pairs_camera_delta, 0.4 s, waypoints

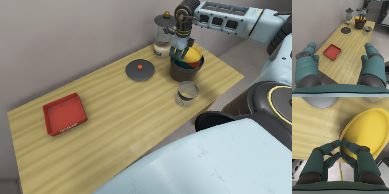R 156 -195 654, 7 45 89, 64 -71 30, 0, tips 18 -5 129, 19 8 130, -19 8 131, -19 -5 130. L -399 85 164, 36 -43 83, 90 39 -19, 112, tips 19 66 131, 19 -66 131, -19 -66 131, -19 66 131. Base. Head -35 58. Camera 634, 0 -53 -85

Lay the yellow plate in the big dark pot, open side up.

R: position x=+15 y=+1 z=+12 rotation rx=+0.1 ry=+2.0 rz=+2.8 thumb thumb_x=+0 thumb_y=+19 thumb_z=-12 index index_x=+0 index_y=-34 index_z=-25 middle middle_x=+0 middle_y=-36 middle_z=-27 ring ring_x=+0 ring_y=+34 ring_z=-26 | L: position x=+0 y=+0 z=+0 | base forward=+0 left=+0 turn_left=+0.0
